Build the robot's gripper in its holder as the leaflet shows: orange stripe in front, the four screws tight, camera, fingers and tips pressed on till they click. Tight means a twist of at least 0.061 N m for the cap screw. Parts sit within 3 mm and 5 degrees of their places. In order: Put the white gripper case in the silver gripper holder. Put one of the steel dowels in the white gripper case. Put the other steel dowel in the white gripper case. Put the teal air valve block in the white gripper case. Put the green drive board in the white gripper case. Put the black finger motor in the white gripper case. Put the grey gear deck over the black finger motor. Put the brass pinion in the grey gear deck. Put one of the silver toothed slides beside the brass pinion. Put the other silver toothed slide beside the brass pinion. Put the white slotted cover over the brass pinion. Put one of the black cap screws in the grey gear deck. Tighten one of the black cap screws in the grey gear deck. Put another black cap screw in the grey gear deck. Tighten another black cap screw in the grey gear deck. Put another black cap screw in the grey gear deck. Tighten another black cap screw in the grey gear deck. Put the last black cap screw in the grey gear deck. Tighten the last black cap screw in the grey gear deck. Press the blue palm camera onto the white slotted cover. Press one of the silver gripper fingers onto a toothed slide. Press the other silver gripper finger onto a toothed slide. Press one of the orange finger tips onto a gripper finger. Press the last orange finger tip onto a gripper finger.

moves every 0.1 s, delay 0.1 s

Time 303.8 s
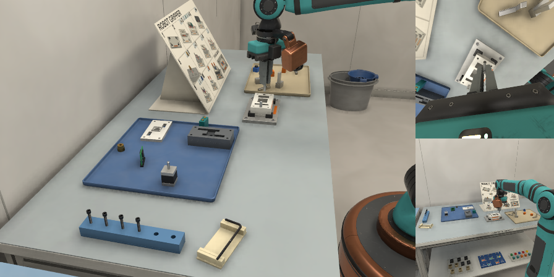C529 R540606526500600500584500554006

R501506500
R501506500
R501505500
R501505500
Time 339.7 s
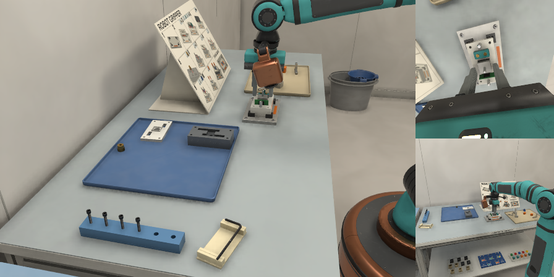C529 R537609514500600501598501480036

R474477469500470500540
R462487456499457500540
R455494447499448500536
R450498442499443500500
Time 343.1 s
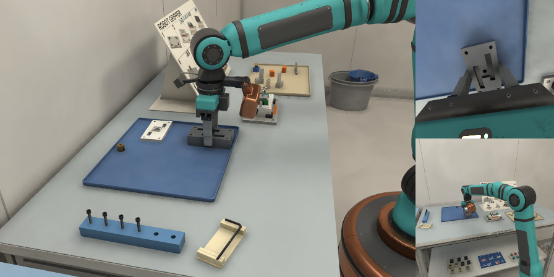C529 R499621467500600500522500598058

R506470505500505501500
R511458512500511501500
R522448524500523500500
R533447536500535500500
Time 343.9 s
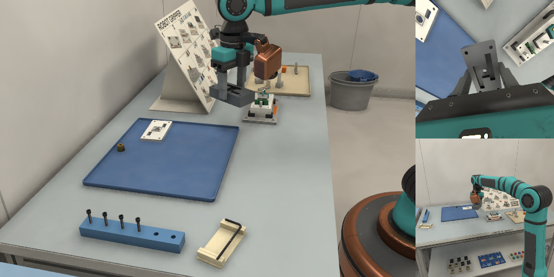C529 R513598484499600500570501571058

R553497560500558499500
R549501555500553499500
R539506543500542500500
R529512532500531500500
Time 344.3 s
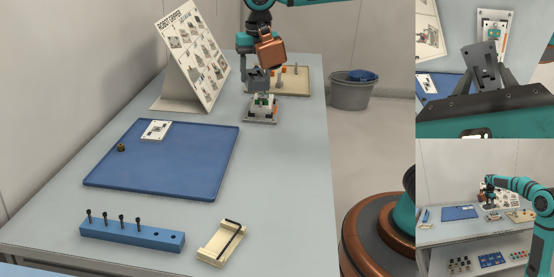C529 R530596506500600499600500507058

R516514518501518500500
R508513508
R503508502
R502503500500500500500
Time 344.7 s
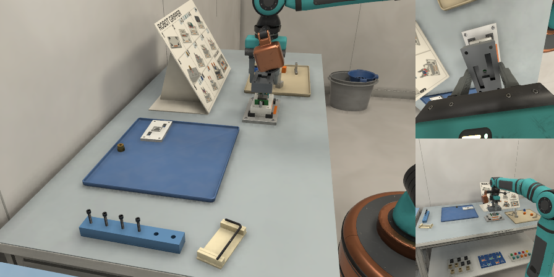C529 R538601515500600500598500478058

hold
hold
hold
R500501500
R500503500
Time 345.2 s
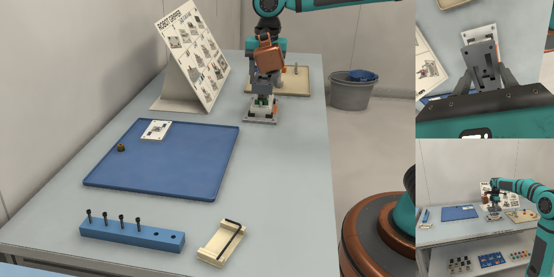C529 R538602515500600500598500479058

R500505500
R501505500
R501505500
R501505500
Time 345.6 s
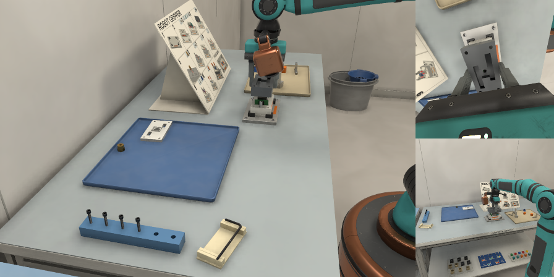C529 R537604515500600500598500479058

R501505500501501500500
R501505500
R501505500
R501505500
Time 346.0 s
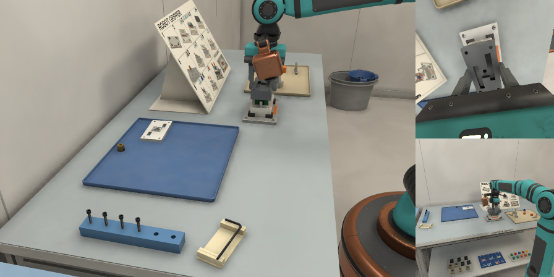C529 R537606515500600501597500478058

R501506500
R501506500
R501506500
R501505500
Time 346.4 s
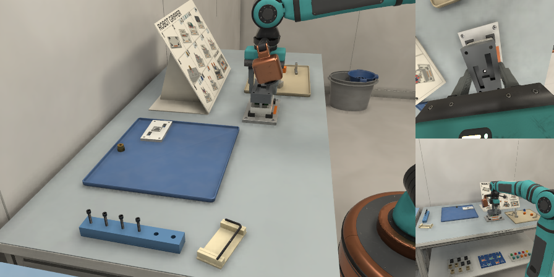C529 R537609515500600501597500478058

R501505500
R501505500
R501505500
R501505500
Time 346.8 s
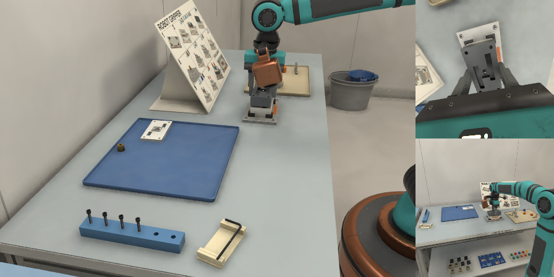C529 R537611515500600501598500478058

hold
hold
hold
hold
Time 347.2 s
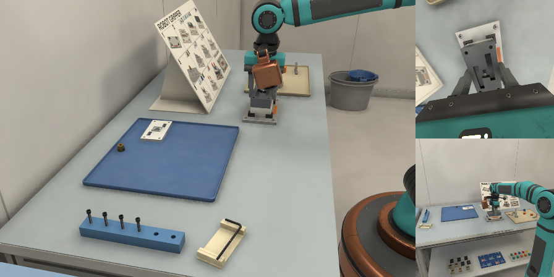C529 R537612515500600500598500478058

R501500500500500500514
R501500500500500500508
hold
hold
R501496500
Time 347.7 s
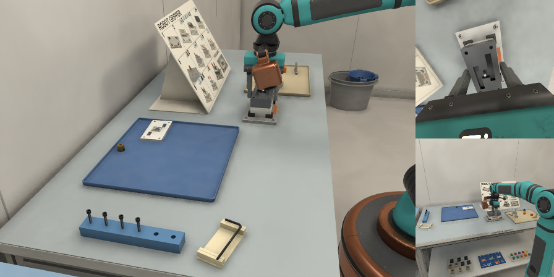C529 R537613515500600500598500478066

R501490500
R500481500
R498472498
R490471494
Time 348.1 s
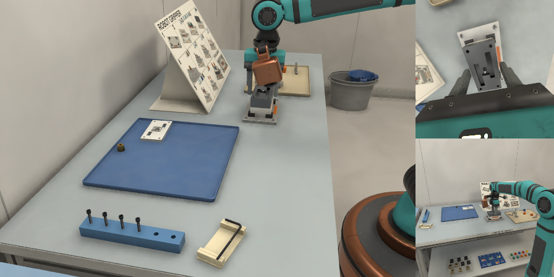C529 R537609515500600500598500478066

R479478488
R464488480500499500472
R450495472
R440498467
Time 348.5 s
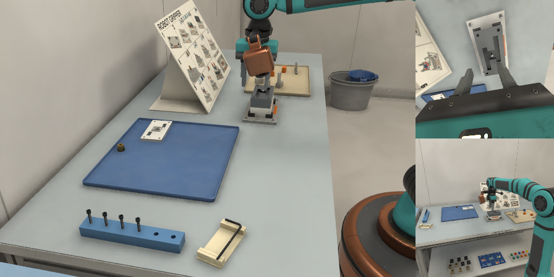C529 R529602510500600500598500478043

R435499464
R434499463
R434499463500499500500
R434499463
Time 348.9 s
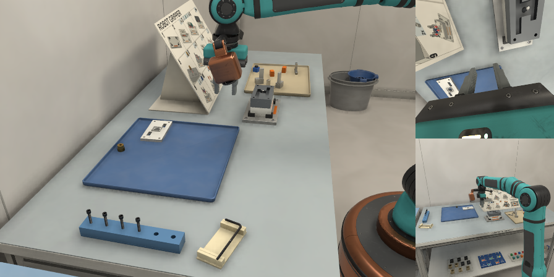C529 R506602496500600501598500479038

R433499463
R434499463
R433499463499499501500
R434500464
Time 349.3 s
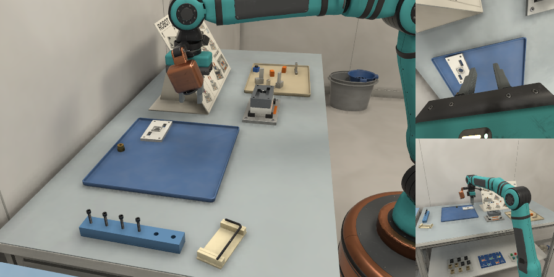C529 R483602482501600501598500479038

R433500464
R434505464
R435512464500499501500
R442522468
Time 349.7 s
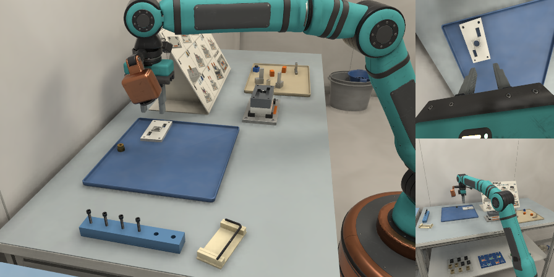C529 R460603468500600500598500480038

R452529473
R466528481
R480522489
R491513495
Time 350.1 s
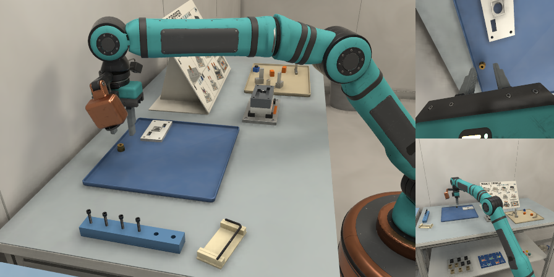C529 R443613459500600501598500481038

hold
R500500500
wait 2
R501501500
R501503500
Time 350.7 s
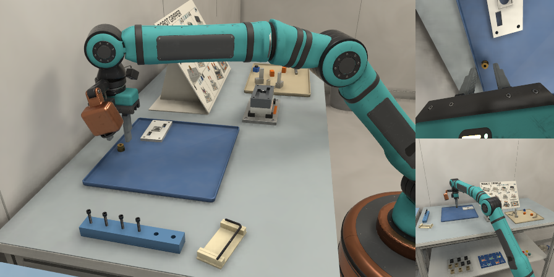C529 R442616458500600500598500481038

R501508500
R501510500
R502510501
R502508501499499500500
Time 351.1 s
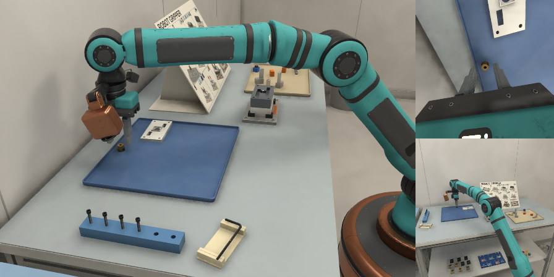C529 R442618458500600500598500481038

hold
R501500500500500500462
hold
R501498500500500500500
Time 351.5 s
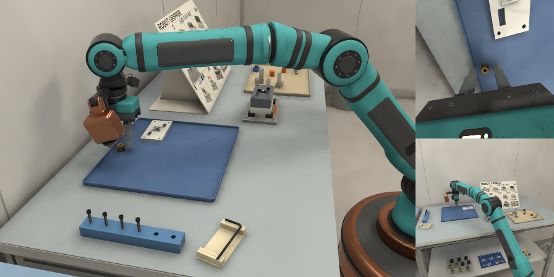C529 R442621458500600500598500482032

hold
hold
hold
R502493500
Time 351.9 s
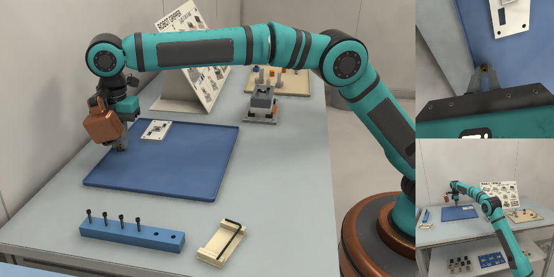C529 R442621458500600500598500482015

R503486501
R510471505
R519458511
R536446520
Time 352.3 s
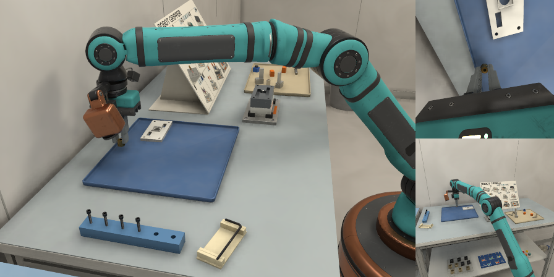C529 R443615458500600500598500482015

R551442528500501500500
R564449535
R572461539
R576477541
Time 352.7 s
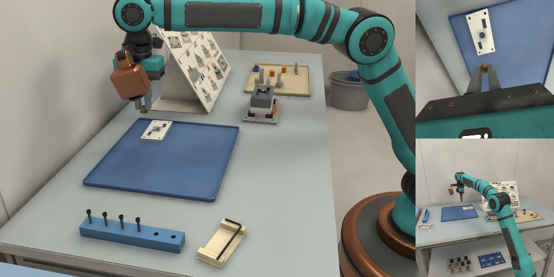C529 R460597469500600500598500481015

R577488542
R577495542500501499500
R577497542
R577498542
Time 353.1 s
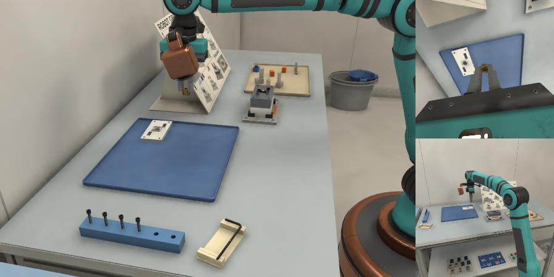C529 R486593484500600499598500480015

R577498542501501500500
R577498542
R576498542
R572498540
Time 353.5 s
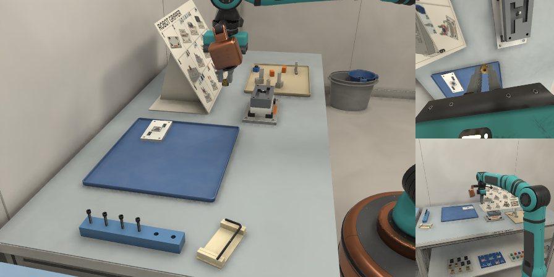C529 R512593500500600500598500479015

R566500536500501499500
R553505528
R539511521
R522514512
